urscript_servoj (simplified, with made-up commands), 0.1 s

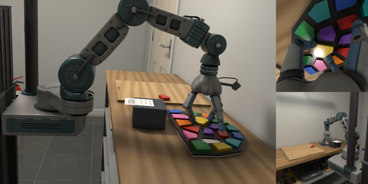R joints 59 -56 30 84 0 66 165, 584 -165 35, 0 0 -100, -98 -22 0, 51, tips 0 -35 157, 113 0 146, 0 35 158, -113 0 147. Torso joints 519. Base. Camera 187 -1038 359, 17 95 -26, 98 -15 9
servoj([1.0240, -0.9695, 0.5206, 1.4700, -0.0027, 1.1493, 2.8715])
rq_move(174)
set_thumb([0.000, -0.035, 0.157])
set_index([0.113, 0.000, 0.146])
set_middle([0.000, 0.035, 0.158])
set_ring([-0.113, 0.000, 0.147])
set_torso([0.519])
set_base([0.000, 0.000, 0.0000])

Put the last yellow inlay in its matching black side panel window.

servoj([1.0248, -0.9709, 0.5212, 1.4737, -0.0025, 1.1445, 2.8720])
rq_move(197)
set_thumb([0.000, -0.033, 0.157])
set_middle([0.000, 0.031, 0.157])
set_ring([-0.114, 0.000, 0.146])
set_base([0.000, 0.000, -0.0001])
